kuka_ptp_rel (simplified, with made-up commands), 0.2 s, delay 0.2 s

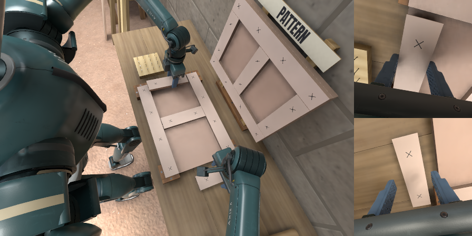R joints 94 56 -103 109 -91 80 -128, 436 -252 73, 0 1 -100, 0 100 1, 61. L joints 103 40 -119 107 -82 70 62, 417 176 50, -8 0 -100, 1 -100 0, 49. Torso joints 350. Base. Camera 252 -264 646, 19 39 -90, 94 -34 5

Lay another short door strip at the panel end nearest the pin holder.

L: PTP_REL {A1 -0.42, A2 -0.32, A3 0.08, A4 -1.14, A5 -0.33, A6 -0.37, A7 -0.62}
L: GRIP(38.1)
